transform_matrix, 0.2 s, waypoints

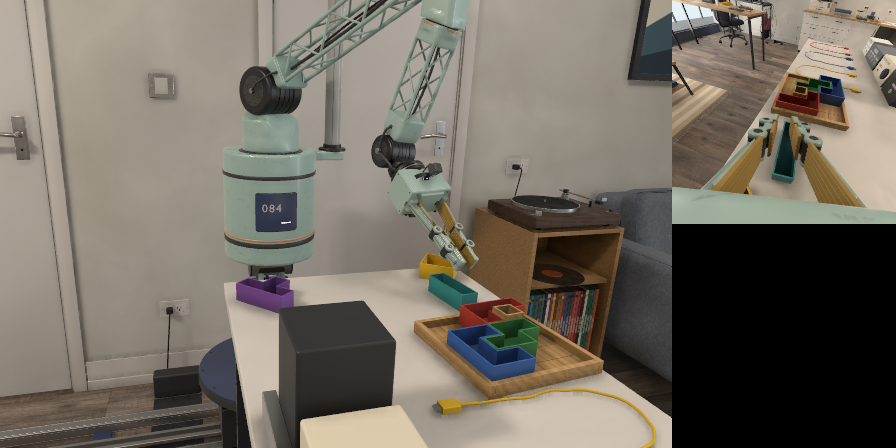R 663 323 99, 79 19 -58, 24 -97 0, 24. Camera 1595 -238 455, -93 27 -26, 27 96 3
matrix: 0.563 0.236 0.792 0.663 0.133 -0.972 0.194 0.323 0.815 -0.004 -0.579 0.099; gripper: 0.024

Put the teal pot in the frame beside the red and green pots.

matrix: 0.568 0.141 0.811 0.657 0.087 -0.990 0.111 0.323 0.819 0.007 -0.574 0.096
